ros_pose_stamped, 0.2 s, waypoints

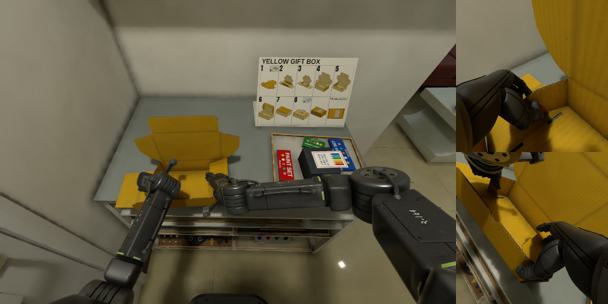R 452 43 825, 5 10 -99, 92 38 8, 81, tips 16 13 104, 21 107 95, 15 119 94, -10 96 99, -27 96 80. L 530 275 793, 47 1 -88, -16 -98 -10, 0, tips 19 -30 90, 16 -42 91, 6 -38 53, -9 -36 47, -18 -35 42. Base. Camera 127 -1 1455, 63 0 -78, 0 -100 0
right_pose: {position: {x: 0.4516, y: 0.0428, z: 0.8250}, orientation: {x: -0.556, y: -0.830, z: -0.053, w: 0.007}}
right_gripper: {position: 0.0806}
right_thumb: {thumb_x: 0.0158, thumb_y: 0.0126, thumb_z: 0.1042}
right_index: {index_x: 0.0209, index_y: 0.1070, index_z: 0.0946}
right_middle: {middle_x: 0.0153, middle_y: 0.1187, middle_z: 0.0945}
right_ring: {ring_x: -0.0098, ring_y: 0.0962, ring_z: 0.0995}
right_little: {little_x: -0.0267, little_y: 0.0960, little_z: 0.0799}
left_pose: {position: {x: 0.5303, y: 0.2755, z: 0.7932}, orientation: {x: -0.966, y: 0.090, z: -0.239, w: 0.027}}
left_gripper: {position: 0.0000}
left_thumb: {thumb_x: 0.0186, thumb_y: -0.0299, thumb_z: 0.0899}
left_index: {index_x: 0.0164, index_y: -0.0419, index_z: 0.0912}
left_middle: {middle_x: 0.0059, middle_y: -0.0378, middle_z: 0.0530}
left_ring: {ring_x: -0.0086, ring_y: -0.0360, ring_z: 0.0471}
left_little: {little_x: -0.0183, little_y: -0.0353, little_z: 0.0424}
base: {forward: 0.0000, left: 0.0000, turn_left: 0.000}

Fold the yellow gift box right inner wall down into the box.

right_pose: {position: {x: 0.4510, y: 0.0429, z: 0.8228}, orientation: {x: -0.557, y: -0.829, z: -0.050, w: 0.012}}
right_gripper: {position: 0.0772}
right_thumb: {thumb_x: 0.0169, thumb_y: 0.0240, thumb_z: 0.1041}
right_index: {index_x: 0.0212, index_y: 0.1099, index_z: 0.0915}
right_middle: {middle_x: 0.0154, middle_y: 0.1182, middle_z: 0.0949}
right_ring: {ring_x: -0.0128, ring_y: 0.0922, ring_z: 0.1025}
right_little: {little_x: -0.0266, little_y: 0.0955, little_z: 0.0796}
left_pose: {position: {x: 0.5302, y: 0.2768, z: 0.7876}, orientation: {x: -0.967, y: 0.087, z: -0.236, w: 0.027}}
left_gripper: {position: 0.0004}
left_thumb: {thumb_x: 0.0186, thumb_y: -0.0459, thumb_z: 0.0819}
left_index: {index_x: 0.0194, index_y: -0.0269, index_z: 0.0782}
left_middle: {middle_x: 0.0059, middle_y: -0.0373, middle_z: 0.0533}
left_ring: {ring_x: -0.0091, ring_y: -0.0354, ring_z: 0.0469}
left_little: {little_x: -0.0177, little_y: -0.0346, little_z: 0.0431}
base: {forward: -0.0001, left: 0.0000, turn_left: 0.000}
